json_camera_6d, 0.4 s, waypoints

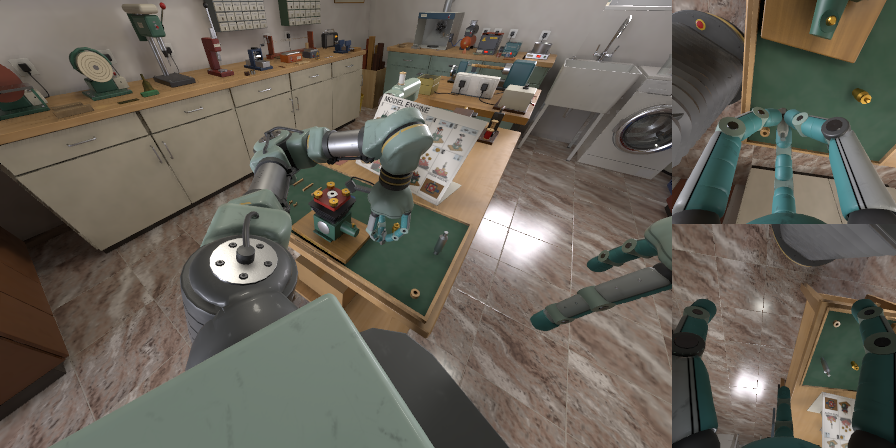R 309 103 244, 0 71 70, -52 -60 61, 142, tips 0 -82 147, 71 41 147, -71 41 147. L 114 25 542, 0 71 70, -9 -70 71, 7, tips 0 9 146, 10 -6 146, -12 -7 146. Base. Head 59 45. Camera 538, 0 -71 -70
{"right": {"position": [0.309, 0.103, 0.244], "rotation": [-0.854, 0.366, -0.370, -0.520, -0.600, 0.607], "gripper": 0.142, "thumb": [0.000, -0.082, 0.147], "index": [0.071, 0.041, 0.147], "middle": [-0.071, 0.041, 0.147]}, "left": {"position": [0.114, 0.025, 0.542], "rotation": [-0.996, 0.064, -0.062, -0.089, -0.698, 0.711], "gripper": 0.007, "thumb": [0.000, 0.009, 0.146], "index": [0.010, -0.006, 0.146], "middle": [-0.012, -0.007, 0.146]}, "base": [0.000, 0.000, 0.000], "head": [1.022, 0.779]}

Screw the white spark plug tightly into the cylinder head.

{"right": {"position": [0.309, 0.103, 0.244], "rotation": [-0.854, 0.366, -0.370, -0.520, -0.600, 0.607], "gripper": 0.142, "thumb": [0.000, -0.082, 0.147], "index": [0.071, 0.041, 0.147], "middle": [-0.071, 0.041, 0.147]}, "left": {"position": [0.076, -0.027, 0.546], "rotation": [-0.754, 0.462, -0.468, -0.657, -0.527, 0.538], "gripper": 0.000, "thumb": [0.000, 0.003, 0.143], "index": [0.003, -0.003, 0.142], "middle": [-0.004, -0.002, 0.142]}, "base": [0.000, 0.000, 0.000], "head": [1.021, 0.779]}
